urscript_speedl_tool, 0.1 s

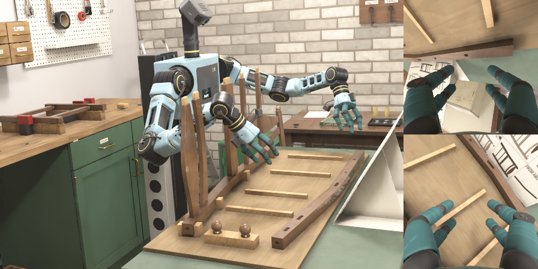R 168 444 1611, 58 80 16, 45 -15 -88, 54, tips 19 -35 131, 19 35 131, -19 35 131, -19 -34 131. L 531 449 1956, 8 83 -55, 72 34 61, 53, tips 19 35 131, 19 -35 131, -19 -34 131, -19 35 131. Base. Camera 599, -2 22 98, 100 7 0

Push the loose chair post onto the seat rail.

speedl(in_tool([0.009, 0.111, 0.052, 0.05, -0.27, -0.25]), a=5) # right
rq_move(132) # right
set_thumb([0.000, 0.000, 0.000]) # right
set_index([0.000, 0.000, 0.000]) # right
set_middle([0.000, 0.000, 0.000]) # right
set_ring([0.000, 0.000, 0.000]) # right
speedl(in_tool([0.004, 0.015, 0.030, -0.10, 0.27, 0.91]), a=5) # left
rq_move(134) # left
set_thumb([0.000, 0.000, 0.000]) # left
set_index([0.000, 0.000, 0.000]) # left
set_middle([0.000, 0.000, 0.000]) # left
set_ring([0.000, 0.000, 0.000]) # left
set_base([0.000, 0.000, 0.00])
